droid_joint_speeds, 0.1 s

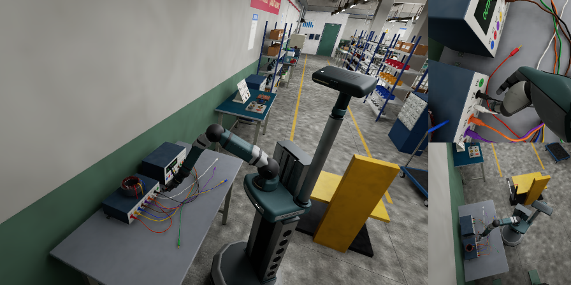R joints 36 59 99 -6 121, 573 -349 72, 84 2 -55, -46 -51 -73, 11, tips 15 29 124, 15 67 125, 7 44 74. Torso joints 747. Base. Camera 698 741 1108, -33 -79 -51, -94 34 8

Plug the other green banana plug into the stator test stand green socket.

[-0.05, -0.35, 0.57, -0.33, -0.74, 0.91, 0.000, 0.000, 0.000, 0.000, 0.000, 0.000, 0.000, 0.000, 0.000, 0.000, 0.000, 0.000, 0.00]
